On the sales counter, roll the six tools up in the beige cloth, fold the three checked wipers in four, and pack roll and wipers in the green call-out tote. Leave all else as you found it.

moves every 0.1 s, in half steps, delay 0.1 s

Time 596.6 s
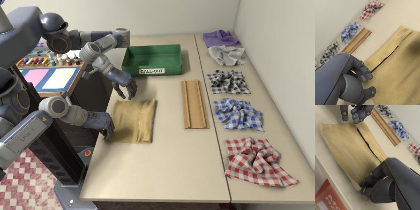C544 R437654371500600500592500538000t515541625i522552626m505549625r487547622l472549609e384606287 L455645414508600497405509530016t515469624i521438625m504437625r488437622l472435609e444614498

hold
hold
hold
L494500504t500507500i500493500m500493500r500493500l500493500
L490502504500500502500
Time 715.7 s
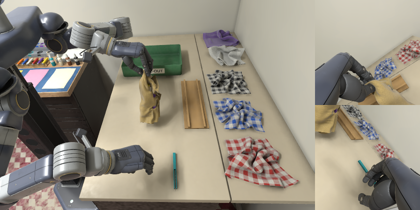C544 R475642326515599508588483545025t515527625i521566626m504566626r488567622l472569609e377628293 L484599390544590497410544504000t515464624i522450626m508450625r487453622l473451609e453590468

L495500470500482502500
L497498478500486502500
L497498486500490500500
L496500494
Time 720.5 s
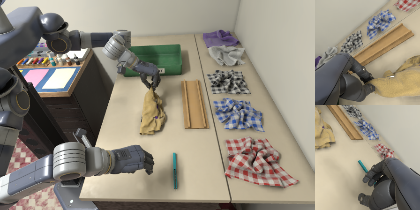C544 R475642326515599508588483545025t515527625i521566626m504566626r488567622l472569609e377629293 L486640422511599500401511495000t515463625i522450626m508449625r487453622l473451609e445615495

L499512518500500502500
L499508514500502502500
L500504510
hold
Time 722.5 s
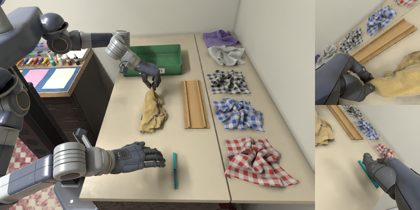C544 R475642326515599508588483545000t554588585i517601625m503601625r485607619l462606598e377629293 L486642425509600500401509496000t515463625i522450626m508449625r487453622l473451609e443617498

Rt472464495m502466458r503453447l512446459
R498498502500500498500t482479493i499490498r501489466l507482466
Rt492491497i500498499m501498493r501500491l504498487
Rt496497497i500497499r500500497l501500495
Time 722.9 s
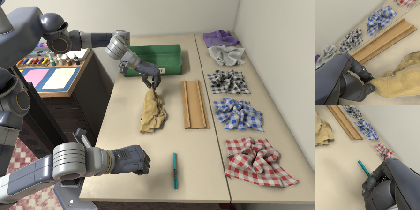C544 R475642326516598508587482545000t524547582i517553626m506544579r490540568l477538564e377629293 L486642425509600500401509496000t515463625i522450626m508449625r487453622l473451609e443617498

R496498508i501495499r500500499l500501497
R493498514502502498500i500496499m500500498l500501497
R491500526502504494500t499499499 L498498502500502500500
R487500536502506492500i500499500 L498496502500504500500
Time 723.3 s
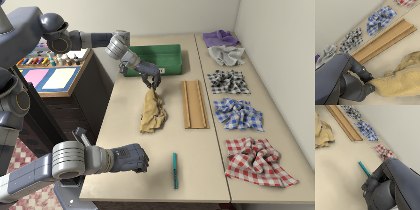C544 R474642329518598509588480544000t521545581i517548625m506544574r490540566l478539560e376631294 L486642424509600500400509497000t515463625i522450626m508449625r487453622l473451609e443617498

R484500547504508490500 L498496502500506500500
R480502555504508488500 L498496502500506500500e498492510
R480502561505508486500 L498496504498508498500
R480502561507510486500 L498496504498510498500
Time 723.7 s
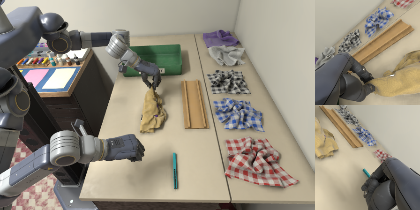C544 R471643340527596511588471537000t521544580i517547624m506544574r490540566l478539560e371638298 L486641425510600500400510502000t515463625i522450626m508449625r487453622l473451609e442616500

R480502561507510486500e483538527 L498498502500510500500
R480502559505510486500e485536529 L500496502500510498500
R482502557504508488500 L500494502500512498500
R484504555504508488500 L498494502498514498500
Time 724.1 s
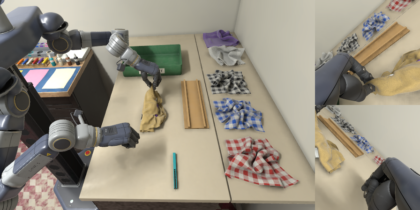C544 R468643352537592512587461530000t521544580i517547624m506544574r490540566l478539560e368645303 L486641425511599499401511509000t515463625i522450626m508450625r487453622l473451609e441616502

R488506552502506490500 L500494502498514498500
R490506548502506492500 L500496502500514498500
R492508544502506492500 L500496502500514498500
R492508542502506492500 L498494500498514498500
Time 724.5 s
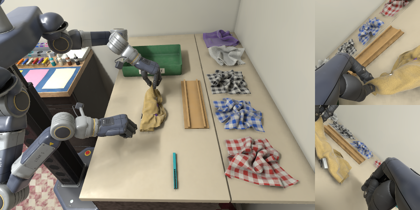C544 R466645363544589513586454524000t521544580i517547624m506544574r490540566l478539560e368654312 L486640425512599498403512520000t516463625i522450626m508450625r487453622l473451609e439617505

R492508542500506494500 L498494500498512500500
R492508540500506494500 L498496502500512500500
R492508542502506492500 L500496502500512498500
R494508540502506492500 L498496500500510498500
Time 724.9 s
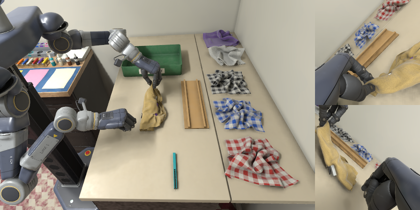C544 R465647373550586511584449519000t521544580i517547624m506544574r490540566l478539560e366663325 L487639425512599496406513530000t516463625i522450626m508449626r487453622l473451609e437617508

R494506540500504494500e501512522 L498496502500508500500
R492508542500504494500e508502504 L500496502498508500500
R493508538502504494500e510500496 L500498500498506498500
R495506532502504494500e514500495 L498498500500504498500
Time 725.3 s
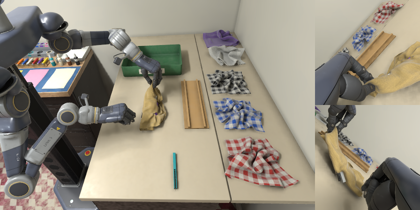C544 R464648382554583510582445516000t521544580i517547624m506544574r490540566l478539560e367664327 L487639425513599494407514535000t516463625i522450626m508449626r487453622l473451609e436618509

R495504522500504496500e512500498 L496496500500504500500
R495502514500502498500 L498496500500504500500
R498500508
R498500504500500498500
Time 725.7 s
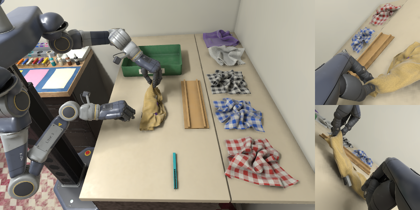C544 R464649386556582510581443514000t521544580i517547624m506544574r490540566l478539560e369664327 L487638425513599494408514538000t516463625i522450626m508449626r487453622l473451609e436618509

hold
hold
hold
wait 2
R496500498
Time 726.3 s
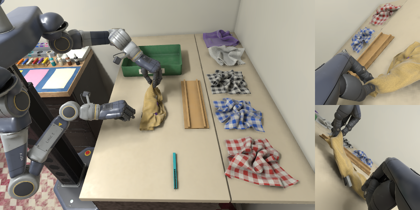C544 R464649386557582510581442514000t521544580i517547624m506544574r490540566l478539560e369664327 L487638425513599494408514538000t516463625i522450626m508449626r487453622l473451609e436618509

hold
R498500498
hold
hold
hold
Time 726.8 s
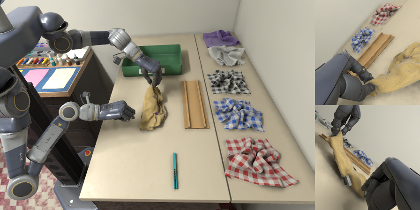C544 R464649385557582510581442514000t521544580i517547624m506544574r490540566l478539560e368664327 L487638425513599494408514538000t516463625i522450626m508449626r487453622l473451609e436618509

hold
hold
hold
hold
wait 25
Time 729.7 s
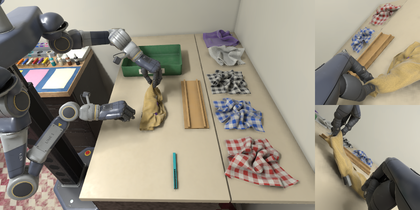C544 R464649385557582510581442514000t521544580i517547624m506544574r490540566l478539560e368664327 L487638425513599494408514538000t516463625i522450626m508449626r487453622l473451609e436618509

hold
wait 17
R500500502500500502500 L498500500
R504500506500500504500 L498502500
R508500510500500506500 L498506502
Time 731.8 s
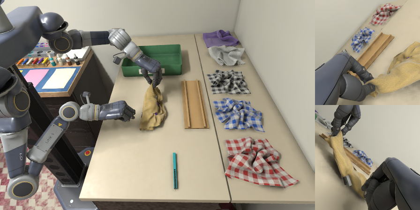C544 R464649386556582510581443514000t521544580i517547624m506544574r490540566l478539560e370665329 L487638425513599494408514538000t516463625i522450626m508449626r487453622l473451609e436618509

R512500512498500508500 L500510504
R515498515498502508500e521528579 L500510506
R513502517498502510500e519524581 L500510506
R509508514498500512500e524512551 L498510504
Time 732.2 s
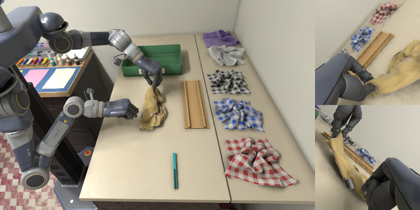C544 R467649388552585508584448514000t521544580i517547624m506544574r490540566l478539560e373670340 L487640426513599494408514537000t516463625i522450626m508449626r487453622l473451609e435619510

R510506512500500510500e535504521 L498510502
R512502512500500508500e548498496 L500510500
R513502515500500508500e561488474 L502510502
R514500513500500508500e555484472 L500510504
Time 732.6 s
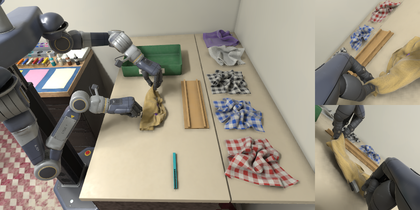C544 R469651392543590507589456515000t521544580i517547624m506544574r490540566l478539560e384670345 L488643427513599494408514538000t516463625i522450626m508449626r487453622l473451609e433621511

R510502508500500506500e539488483 L500512504
R504506506 L498512504
R502508502 L498510504
R502508500 L500510504
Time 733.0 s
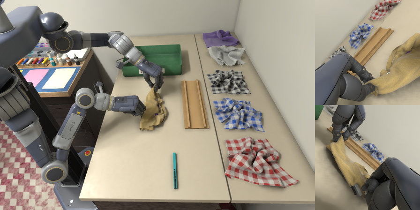C544 R472652394540591507590459515000t521544580i517547624m506544574r490540566l478539560e388669343 L488646428513599494408514538000t516463625i522450626m508449626r487453622l473451609e432623512

R502510500 L500510504
R502510502 L500510502e496500504
R500510502 L500510502
R500506500 L500508504
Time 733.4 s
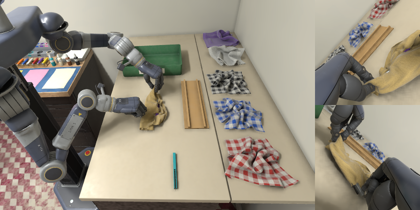C544 R472654394540591507590459515000t521544580i517547624m506544574r490540566l478539560e386669344 L488648428513599494408514538000t516463625i522450626m508449626r487453622l473451609e431624512

R500504498 L498506502
hold
R498500500
hold
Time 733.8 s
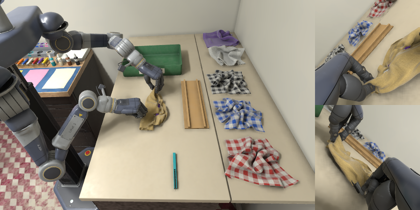C544 R473656394540591507590459515000t521544580i517547624m506544574r490540566l478539560e385670345 L489650429513599494408514538000t516463625i522450626m508449626r487453622l473451609e430625513

hold
Ri500502501
hold
hold
L498498498
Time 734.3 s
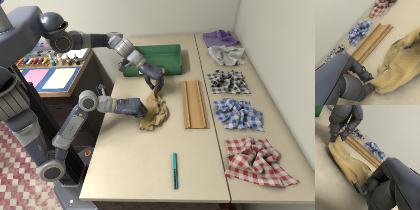C544 R473656394540591507590459515000t521544580i517548625m506544574r490540566l478539560e385670345 L488650429513599494408514538000t516463625i522450626m508449626r487453622l473451609e430625513

hold
hold
Ri499500500
hold
